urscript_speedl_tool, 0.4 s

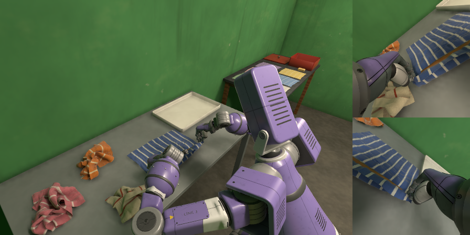R 181 790 945, 0 100 0, -73 0 68, 0, tips 15 47 121, 21 55 125, 4 55 124, -13 52 122. L -54 789 696, 0 100 1, 73 1 -68, 0, tips 14 -50 120, 21 -55 125, 5 -51 123, -12 -51 122. Base. Camera 1702, 3 56 83, 100 -5 0

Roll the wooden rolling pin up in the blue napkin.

speedl(in_tool([0.001, 0.053, -0.002, 0.00, 0.00, 0.00]), a=5) # right
rq_move(255) # right
set_thumb([0.000, 0.000, 0.000]) # right
set_index([0.000, 0.000, 0.000]) # right
set_middle([0.000, 0.000, 0.000]) # right
set_ring([0.000, 0.000, 0.000]) # right
speedl(in_tool([-0.004, -0.049, -0.001, 0.00, 0.00, 0.00]), a=5) # left
rq_move(255) # left
set_thumb([0.000, 0.000, 0.000]) # left
set_index([0.000, 0.000, 0.000]) # left
set_middle([0.000, 0.000, 0.000]) # left
set_ring([0.000, 0.000, 0.000]) # left
set_base([0.000, 0.000, 0.000])
